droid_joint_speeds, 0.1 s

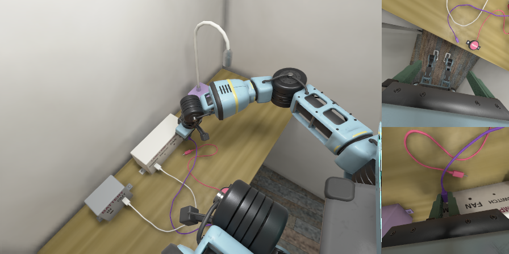R joints 114 47 -95 85 -100 75 -129, 613 -320 875, 20 -3 -98, 20 98 1, 13. L joints 145 13 -83 112 120 -92 101, 323 -9 1102, 0 0 -100, 0 -100 0, 110. Torso joints 400. Base. Camera 344 60 1582, 32 -49 -81, -89 -44 -8

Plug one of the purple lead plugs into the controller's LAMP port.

[-0.02, -0.09, 0.01, -0.19, -0.01, -0.05, -0.08, 1.00, -0.01, 0.00, -0.01, -0.01, -0.01, 0.00, -0.02, 0.00, 0.000, 0.000, 0.000, 0.00]
